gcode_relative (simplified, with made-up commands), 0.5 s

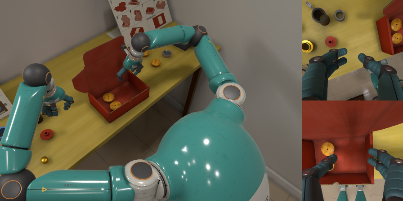R 514 -80 123, 32 3 -95, -4 -100 -4, 67, tips 0 -42 145, 12 41 147, -12 41 146. L 505 258 172, 17 -14 -97, -36 -93 7, 23, tips 0 21 145, 12 -19 146, -12 -19 146. Base. Camera -80 407 883, 42 -47 -78, -70 -71 5

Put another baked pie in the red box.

T1 G91 G1 X-24.4 Y-114.7 Z-1.9 A-2.3 B4.5 C0.0 S67.4
T2 G91 G1 X0.0 Y0.0 Z0.0 A0.0 B0.0 C0.0 S23.6
